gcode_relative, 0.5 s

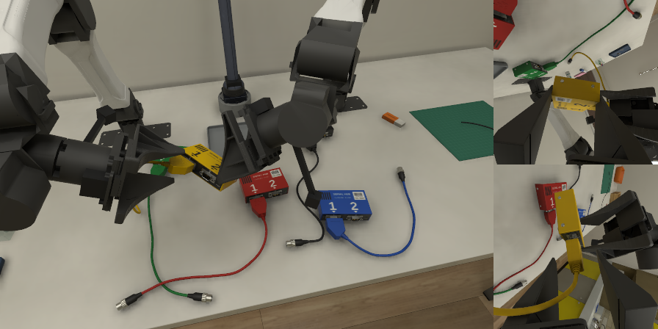R 386 -156 180, 4 88 -48, -23 48 85, 56. L 395 -61 142, -25 -81 -54, 67 -54 51, 60. Camera 706 -84 499, -67 11 -73, 19 98 -3

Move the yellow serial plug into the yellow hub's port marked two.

T1 G91 G1 X-6.2 Y4.3 Z-3.0 A0.0 B0.0 C0.0 S56.1
T2 G91 G1 X0.0 Y0.0 Z0.0 A0.0 B0.0 C0.0 S49.5
